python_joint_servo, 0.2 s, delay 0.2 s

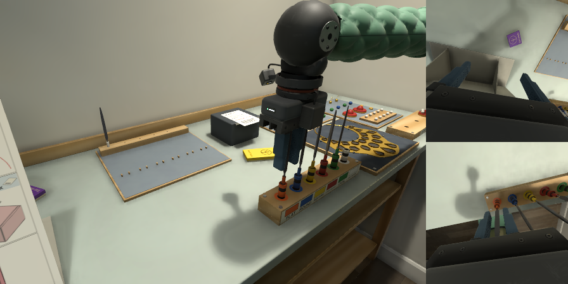R joints 82 52 -87 136 84 -91 84, 532 -150 121, 0 0 -100, 0 -100 0, 26. L joints 90 53 -82 97 91 -98 44, 818 333 237, 0 0 -100, 0 -100 0, 110. Torso joints 627. Base. Camera 297 182 349, 73 -52 -45, -58 -81 -1
right.servo_j([1.436, 0.901, -1.525, 2.369, 1.458, -1.588, 1.467])
right.gripper.move(0.026)
left.servo_j([1.578, 0.920, -1.437, 1.690, 1.586, -1.704, 0.771])
left.gripper.move(0.110)
torso.move(0.627)
base.move(0.000, 0.000, 0.000)

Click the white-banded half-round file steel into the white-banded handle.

right.servo_j([1.437, 0.878, -1.518, 2.315, 1.462, -1.590, 1.436])
left.servo_j([1.577, 0.919, -1.437, 1.689, 1.586, -1.704, 0.771])
